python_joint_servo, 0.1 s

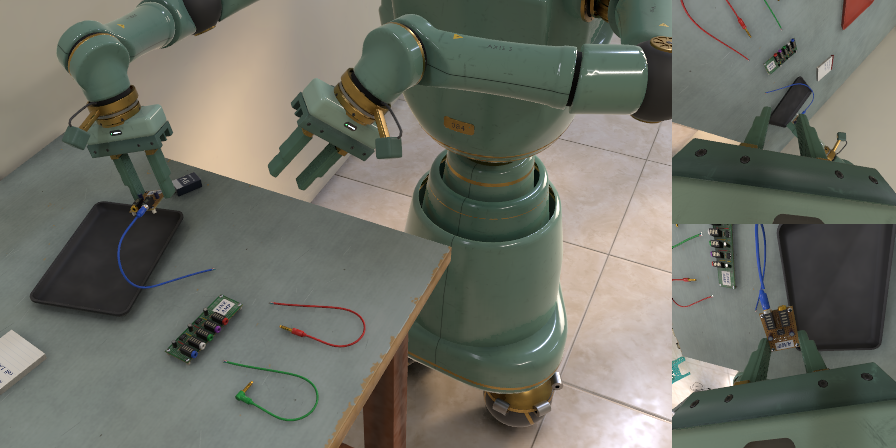R joints 89 31 -56 60 -141 121 -39, 654 -246 108, 2 28 -96, 38 -89 -25, 39. L joints 110 26 -88 96 95 -64 142, 614 -15 204, 46 -51 -73, 58 -46 68, 36. Torso joints 222. Camera 1235 505 824, -61 -44 -66, -56 83 -5
right.servo_j([1.552, 0.542, -0.983, 1.042, -2.469, 2.109, -0.677])
right.gripper.move(0.039)
left.servo_j([1.918, 0.451, -1.540, 1.676, 1.656, -1.117, 2.487])
left.gripper.move(0.036)
torso.move(0.222)

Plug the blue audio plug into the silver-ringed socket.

right.servo_j([1.609, 0.478, -1.173, 0.855, -2.485, 2.012, -0.689])
right.gripper.move(0.000)
left.servo_j([1.921, 0.533, -1.539, 1.739, 1.671, -1.105, 2.701])
